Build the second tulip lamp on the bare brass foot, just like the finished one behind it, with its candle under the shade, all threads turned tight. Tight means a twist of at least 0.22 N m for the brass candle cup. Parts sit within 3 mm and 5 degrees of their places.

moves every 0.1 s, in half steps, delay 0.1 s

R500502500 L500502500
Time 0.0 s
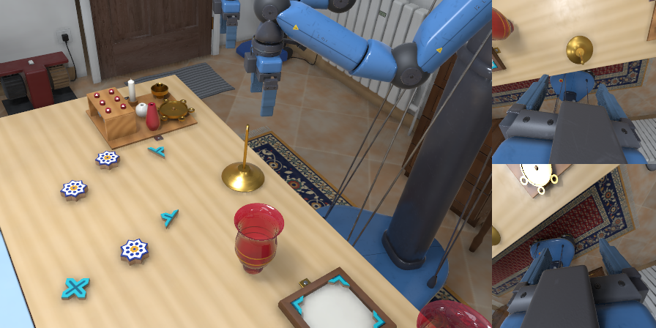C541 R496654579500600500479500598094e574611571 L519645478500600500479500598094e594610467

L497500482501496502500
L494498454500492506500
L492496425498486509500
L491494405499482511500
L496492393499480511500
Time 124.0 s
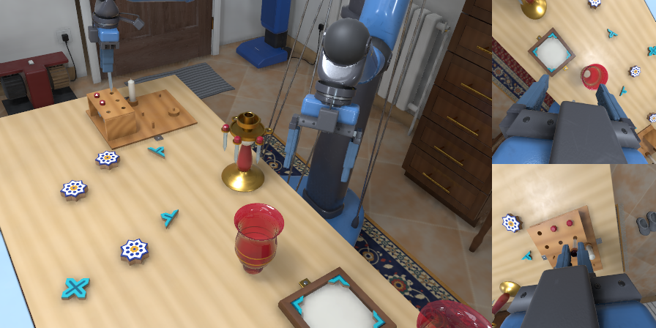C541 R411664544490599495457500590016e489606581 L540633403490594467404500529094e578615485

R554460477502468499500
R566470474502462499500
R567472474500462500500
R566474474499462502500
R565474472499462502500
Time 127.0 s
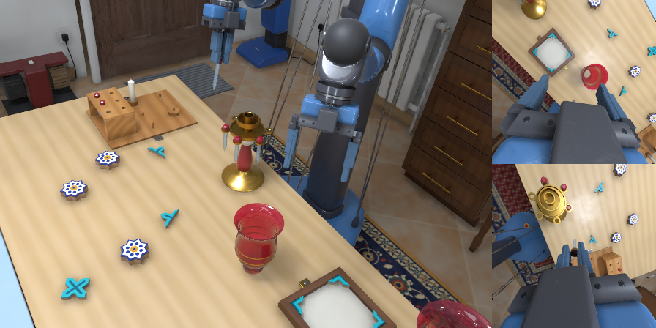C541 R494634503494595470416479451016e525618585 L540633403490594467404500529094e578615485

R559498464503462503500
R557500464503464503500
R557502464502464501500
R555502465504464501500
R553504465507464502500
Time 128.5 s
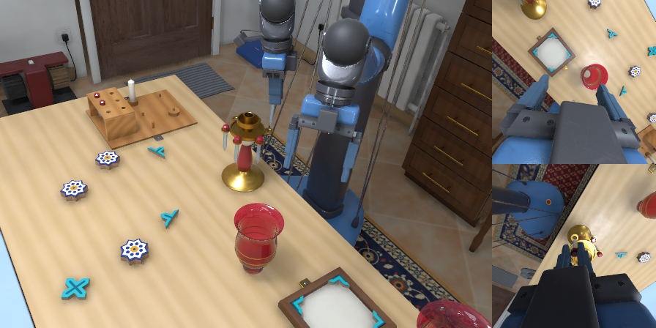C541 R528646482510599498478500402016e528610560 L540633403490594467404500529094e578615485

hold
hold
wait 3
R498516501
R498530501
R498534501
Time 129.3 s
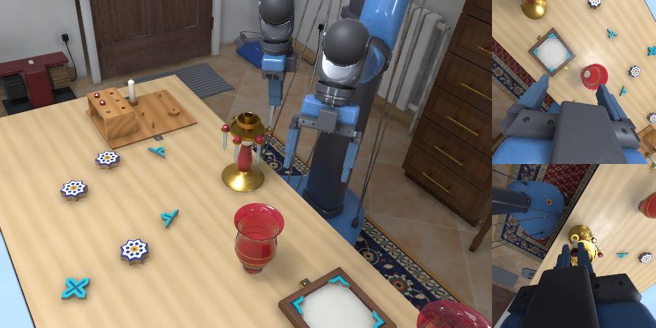C541 R528647482511599498478500402016e528610560 L540633403490594467404500529094e578615485

R500538500
R500550500
R500562500
R500556500
R500544500
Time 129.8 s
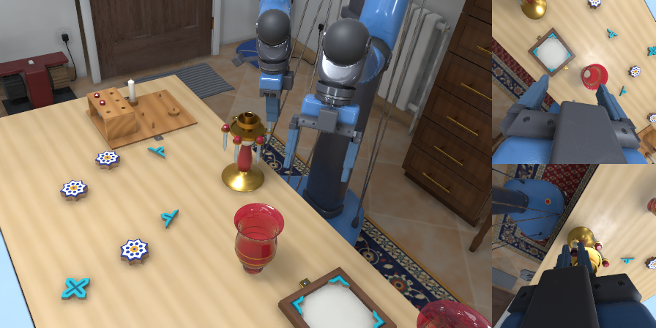C541 R528660482511599498478501402016e528611562 L540633403490594467404500529094e578615485

R500530500
R500520500
R500512500
hold
hold
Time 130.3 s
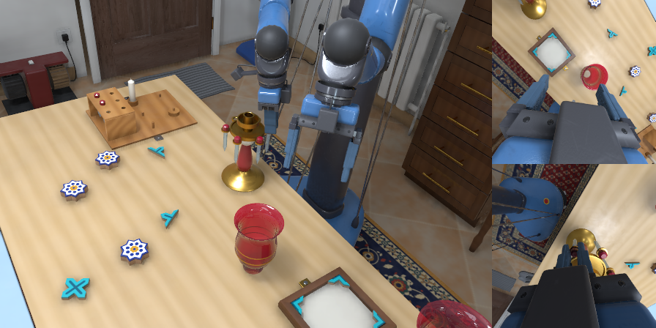C541 R528667482511599498478500402016e529611562 L540633403490594467404500529094e578615485

R500502500
hold
hold
hold
R500502500500500500511
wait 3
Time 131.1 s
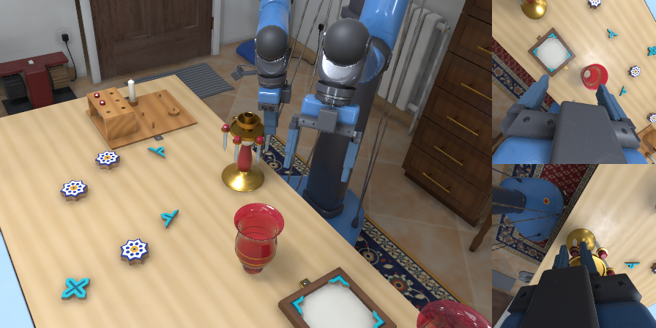C541 R527667482511599498478500402027e529611562 L540633403490594467404500529094e578615485

R500492500
R501468502
R493448504500504500503
R474446511498516501500
R455454518498526499500
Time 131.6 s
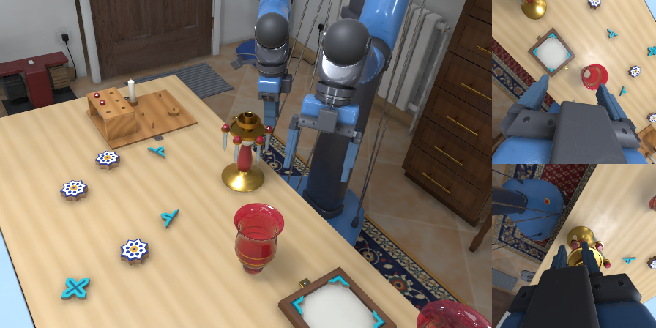C541 R526658482510599497475500403030e528611562 L540633403490594467404500529094e578615485

R444468521498532499500
R438478523496536499500
R438482525496536501500
R438482523498536501500
R438486523498536499500
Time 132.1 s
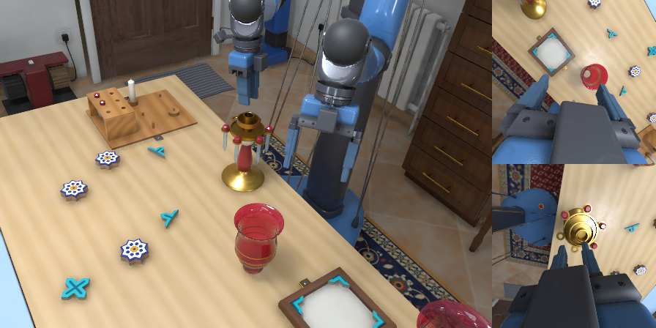C541 R510650489509599490445497416030e524613569 L540633403490594467404500529094e578615485

R438490523496536499500
R438492525496536501500
R438496525496536501500
R438502525496536499500
R436506523496536499500
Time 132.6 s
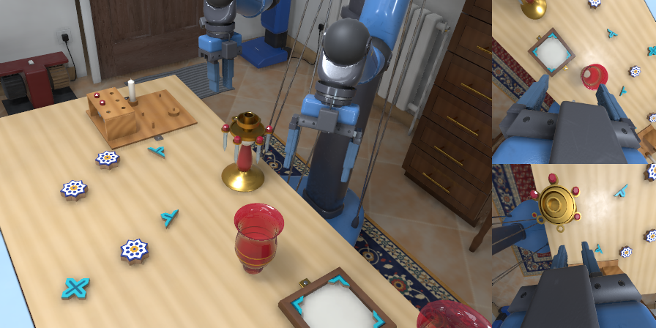C541 R492647495505599484420494441030e520615574 L540633403490594467404500529094e578615485

R436510523498536501500
R438514525498536501500
R438520525496536501500
R436522525496536501500
R436522525496536501500
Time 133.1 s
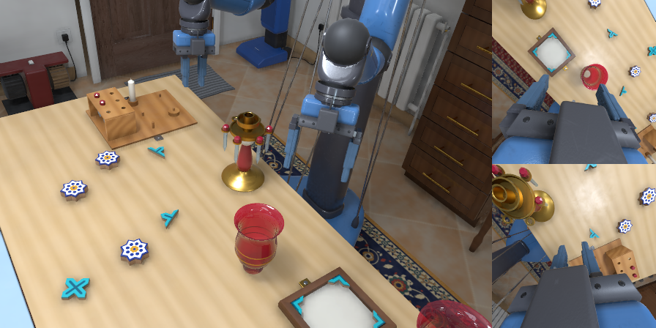C541 R475651502499598480404493473030e518616578 L540633403490594467404500529094e578615485

R438524525496536499500
R438526525496536499500
R436524525496536501500
R436524525496536501500
R436524525496536501500
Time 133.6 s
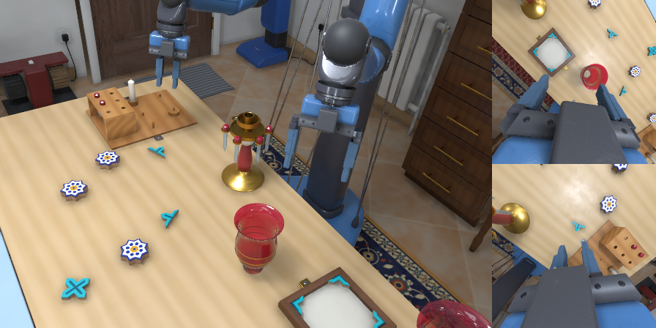C541 R457657509492597477401494508030e514616581 L540633403490594467404500529094e578615485

R436524525496536501500
R436524525496536501500
R437524527496536499500
R437524527496536499500
R436524525496536501500
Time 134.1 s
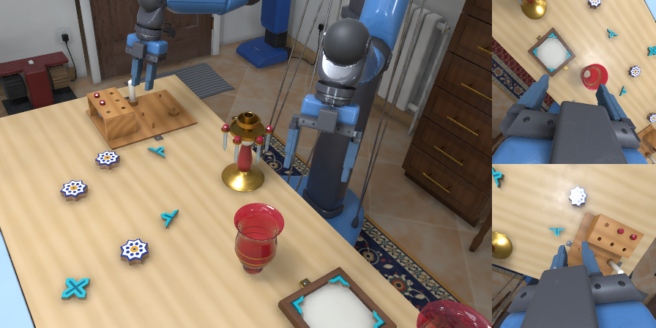C541 R439663517485596478409496542030e509615581 L540633403490594467404500529094e578615485

R436524525496538501500
R437524527496536501500
R437524527496536501500
R439524527496536499500
R443522526496534499500
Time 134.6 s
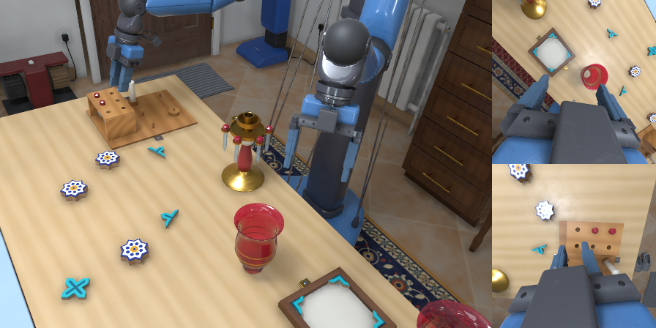C541 R421670524477595481430498571030e502612580 L540633403490594467404500529094e578615485

R448520522498530501500
R458518520498524501500
R469512515498518501500
R479508508498512501500
R493504504
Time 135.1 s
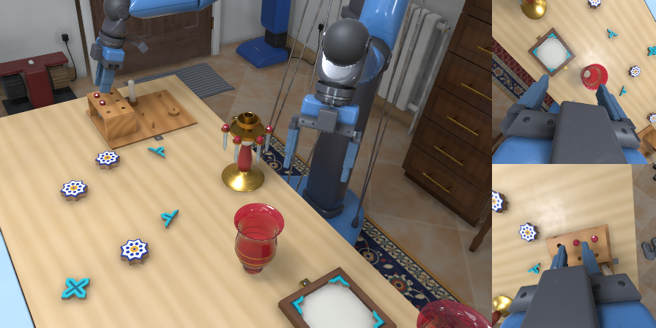C541 R409674529474595484449500586030e493608579 L540633403490594467404500529094e578615485

hold
hold
R500502500
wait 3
R500522500
R499542498
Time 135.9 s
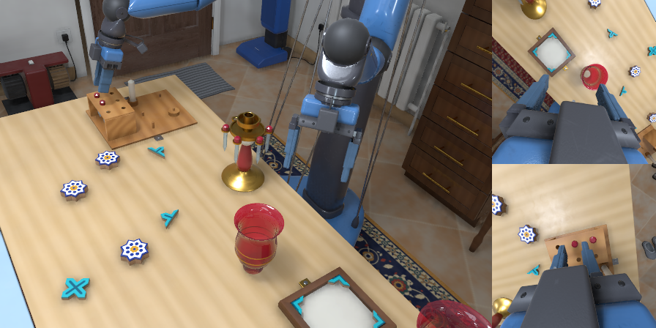C541 R409674530473595484450500586030e493608579 L540633403490594467404500529094e578615485

R499544498
R499536498
R500530500
R500524500
hold
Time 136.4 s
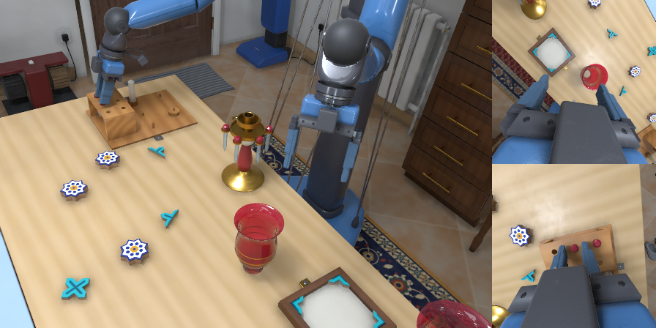C541 R408684529473595484450500586030e490606577 L540633403490594467404500529094e578615485

R501504502
R501502502500500500497
hold
hold
hold
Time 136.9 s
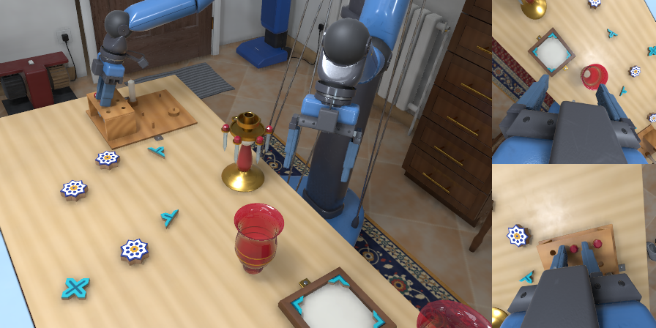C541 R409686530473595484450500586030e490606577 L540633403490594467404500529094e578615485

R500502500500500500497
hold
R500502500500500500497
hold
R500502500500500500497
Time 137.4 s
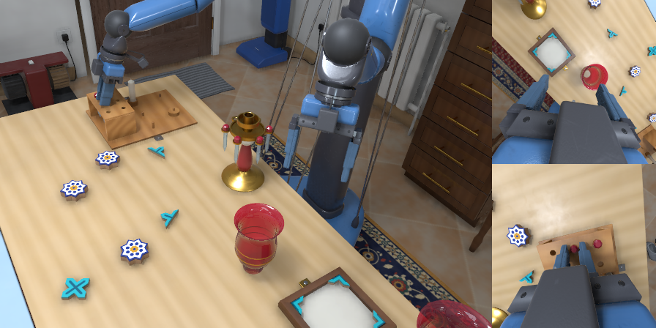C541 R409686530473595484450500586022e490606577 L540633403490594467404500529094e578615485

hold
R500502500500500500497
hold
R500504500500500500497
hold
R500504500500500500497
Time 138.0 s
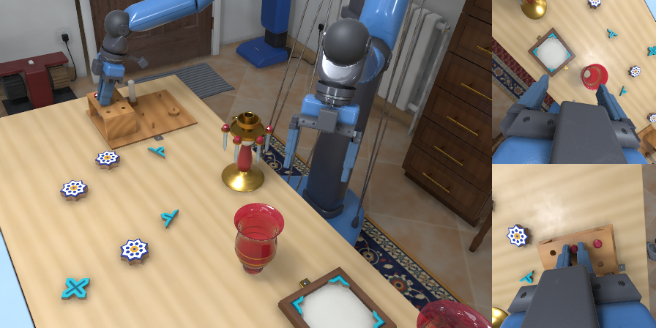C541 R408686529473595484450500586016e490606577 L540633403490594467404500529094e578615485

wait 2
R500478500
R500450500
R498434499
R500430500
R502424499
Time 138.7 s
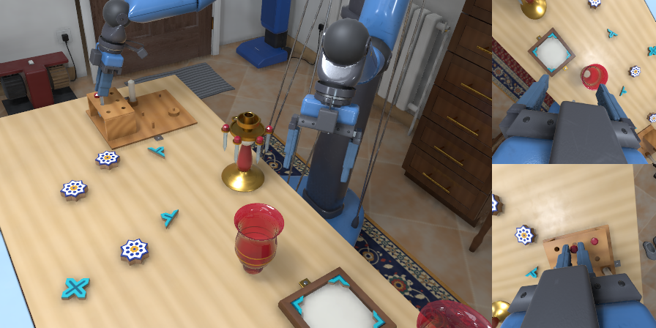C541 R408676529473595484450500586016e492607578 L540633403490594467404500529094e578615485

R507426496500498500500
R535444484500486500500
R567464474502472499500
R584476467502466499500
R590482463500466500500
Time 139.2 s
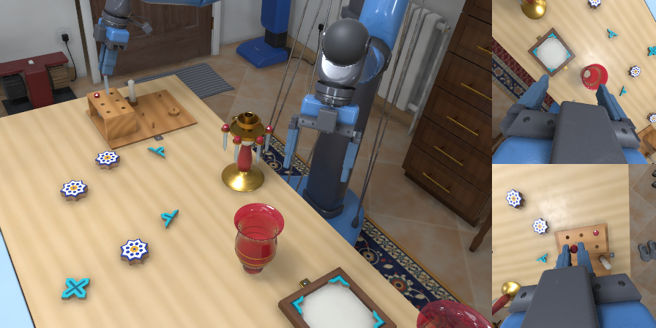C541 R416658526475595482440500580016e498611580 L540633403490594467404500529094e578615485

R592486463500464500500
R590488465500464500500
R588488466499464498500
R588486464499464498500
R590486463499464498500
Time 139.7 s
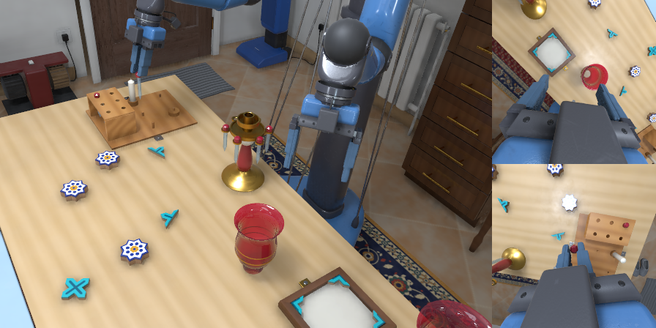C541 R441653517482595474417499556016e511615583 L540633403490594467404500529094e578615485

R590486465500464500500
R591486467500464500500
R590486465499466498500
R588486466499466498500
R589484468499464498500
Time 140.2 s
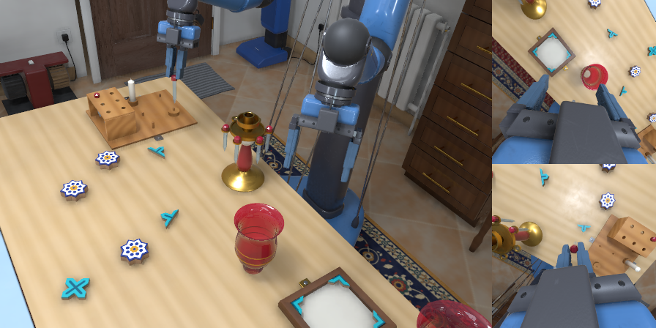C541 R466648507492595470403499525016e518617584 L540633403490594467404500529094e578615485

R591484467500464500500
R588486466500464500500
R589486468499466498500
R587486468499466498500
R576490473499470498500
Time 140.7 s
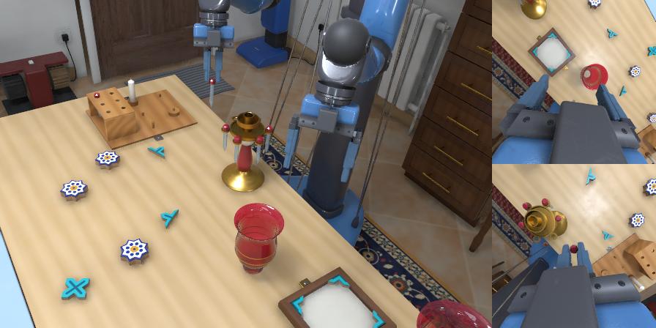C541 R491644498502595469400499491016e523617583 L540633403490594467404500529094e578615485

R560498478500476500500
R534514487500486500500
R511526495
R502520499
hold
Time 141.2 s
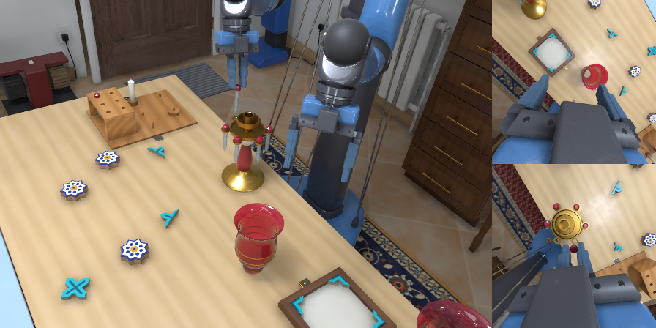C541 R505645493508595470404500473016e525617581 L540633403490594467404500529094e578615485

hold
hold
hold
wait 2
R501514502499498498500
R501526504
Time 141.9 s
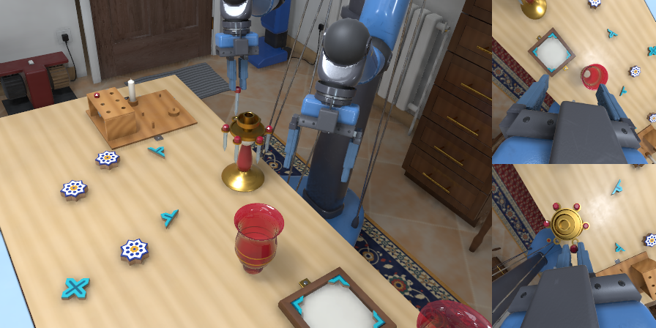C541 R505646493508595470404500473016e525617581 L540633403490594467404500529094e578615485

R501534504
R501540502
R501552502
R501560502
R498554501
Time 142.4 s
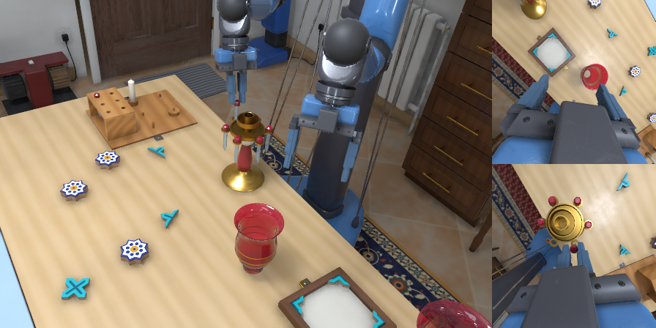C541 R505657493509595470404501472016e526618584 L540633403490594467404500529094e578615485

R498542501
R501530502
R501520502
R500510500
hold
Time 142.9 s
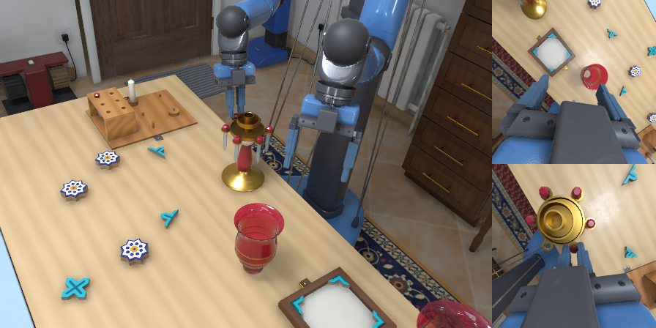C541 R505666493509595470404501472016e526618586 L540633403490594467404500529094e578615485

hold
hold
R500502500500500500511
hold
hold
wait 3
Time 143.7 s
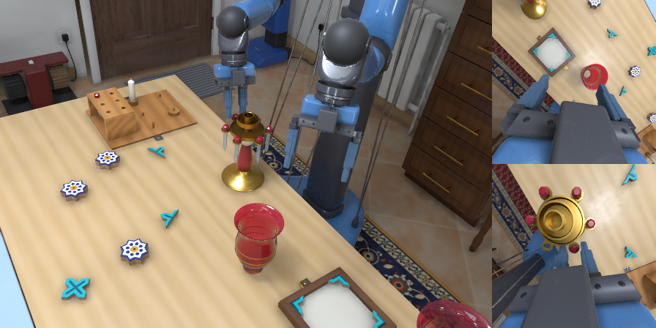C541 R505666493509595470404501472027e526618586 L540633403490594467404500529094e578615485

R500498500
R500474500
R496452501500502500503
R470458512500512500500
R439476527502524499500
R419498536502532499500
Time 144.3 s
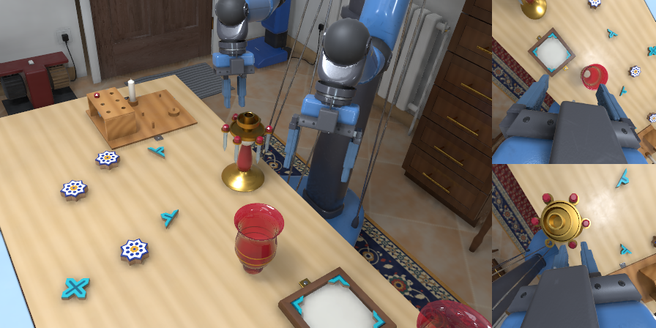C541 R502658494508595470403500476027e526618585 L540633403490594467404500529094e578615485

R409514539500534500500
R407520540500536500500
R407520540501538502500
R405520540501538502500
R407520540501536502500
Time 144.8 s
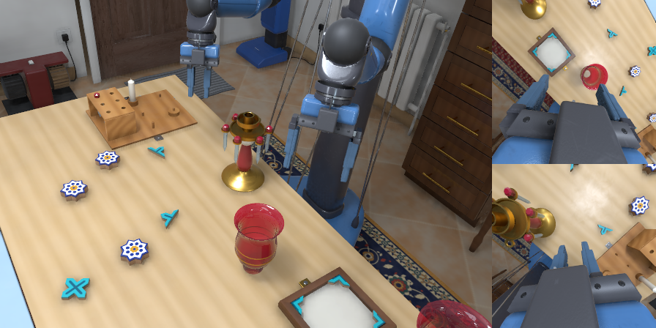C541 R477660505498595469400501510030e523618588 L540633403490594467404500529094e578615485

R407518540501536502500
R406518542501538502500
R406520542501538502500
R407520540501536502500
R408518541500536500500
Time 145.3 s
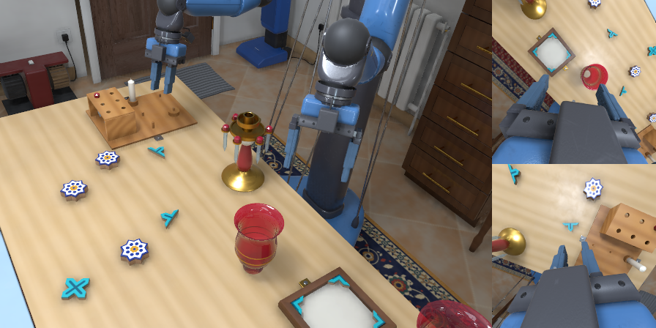C541 R451665517487595472410501544030e517617587 L540633403490594467404500529094e578615485

R408518541500536500500
R408520541502536501500
R408520541502536501500
R408518541501538502500
R410518541501536502500
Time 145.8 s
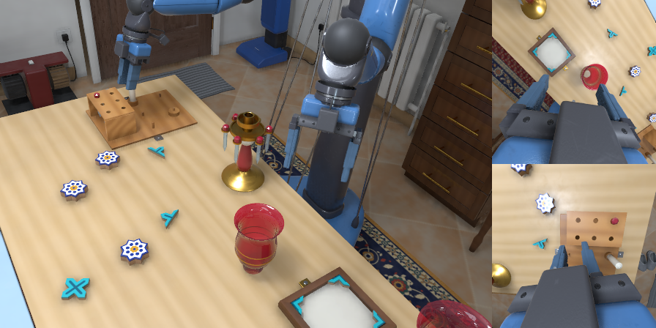C541 R425670528478595479431500572030e505614584 L540633403490594467404500529094e578615485

R421516538501532502500
R434512530501528502500
R450510522500520500500
R467508515500512500500
R484504509501506502500
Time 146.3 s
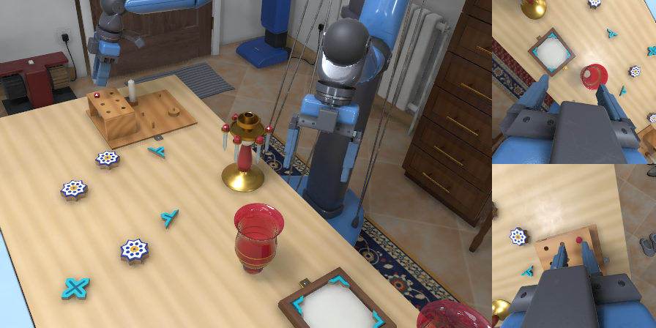C541 R404674538473595486454500589030e491608581 L540633403490594467404500529094e578615485

hold
hold
hold
hold
hold
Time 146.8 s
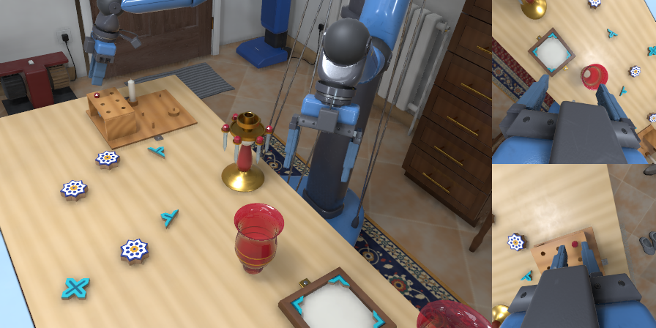C541 R402674539472595487456500590030e490607581 L540633403490594467404500529094e578615485

hold
R500522500
R500542500
R500544500
R500538500
R500530500
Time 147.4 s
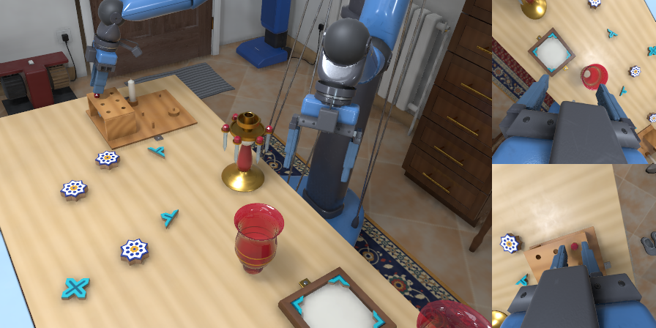C541 R402682539472595487456500590030e488606580 L540633403490594467404500529094e578615485

R500524500
R500514500
hold
hold
R500502500500502500497
hold
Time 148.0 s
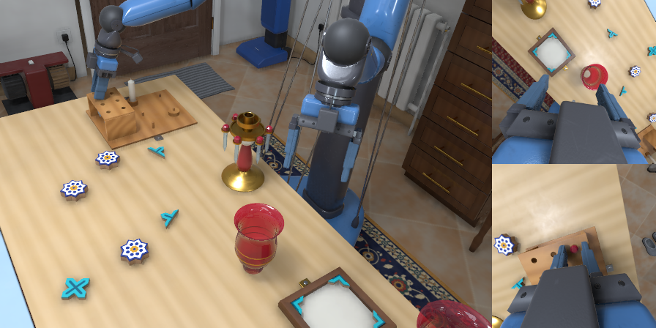C541 R402686539472595487456500590030e487605579 L540633403490594467404500529094e578615485

hold
hold
R500502500500500500497
hold
R500502500500500500497
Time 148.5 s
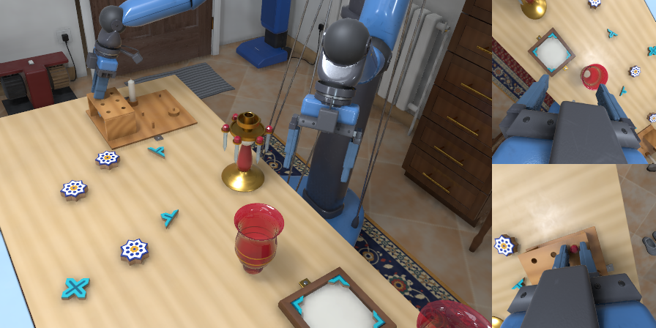C541 R402686539472595487457500590024e487605579 L540633403490594467404500529094e578615485

hold
R500502500500500500497
hold
R500502500500500500497
hold
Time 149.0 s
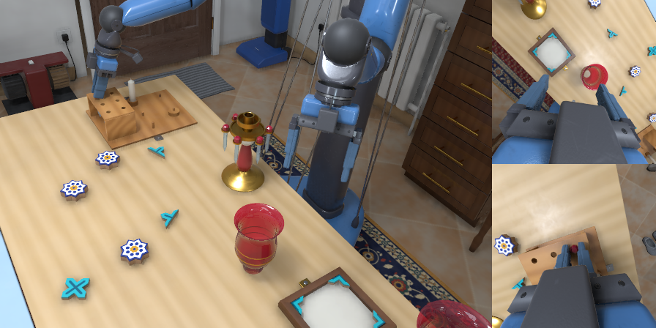C541 R402686539472595487457500590018e487605579 L540633403490594467404500529094e578615485

R500502500500500500497
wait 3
R500476500
R500450500
R500434500
R500428500
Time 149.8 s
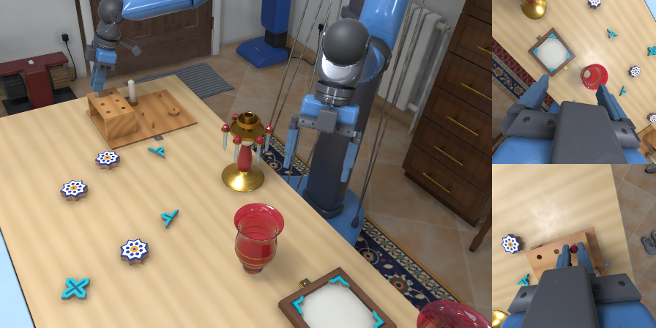C541 R402678539472595487457500590016e489606580 L540633403490594467404500529094e578615485

R502422499
R512424497500498500500
R541440483500488500500
R575460470501480498500
R592470465501478498500
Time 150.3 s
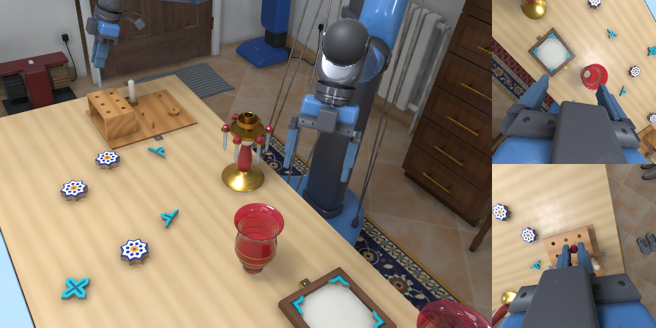C541 R409658536472595485452500588016e494609582 L540633403490594467404500529094e578615485

R598476463500476500500
R599478461500476500500
R597478461500476500500
R595478462499476498500
R595478462499476498500
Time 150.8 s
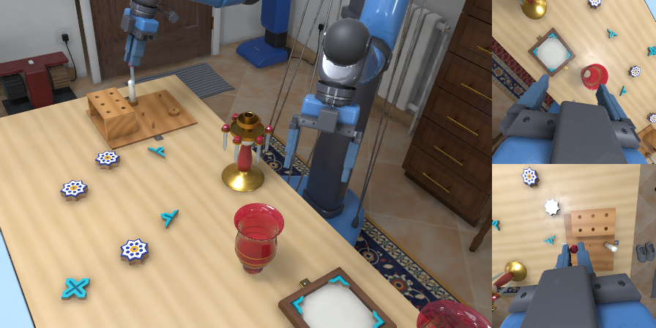C541 R435650526476595480434499575016e509615584 L540633403490594467404500529094e578615485

R597478461499476498500
R598478463499476498500
R598478463500476500500
R598478463500474500500
R597480461499474498500
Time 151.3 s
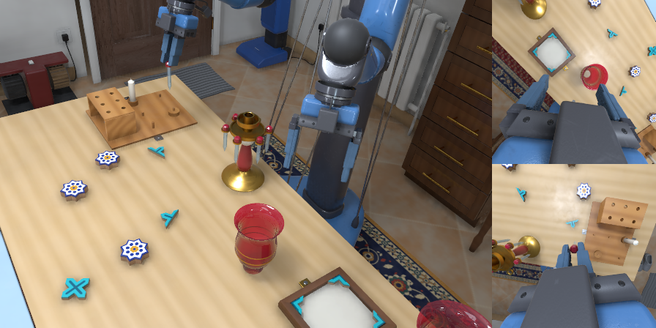C541 R462643515481595475418499558016e520618587 L540633403490594467404500529094e578615485

R599484461501476498500
R600488463501476498500
R600492463499474498500
R601498460500474500500
R601504460500474500500
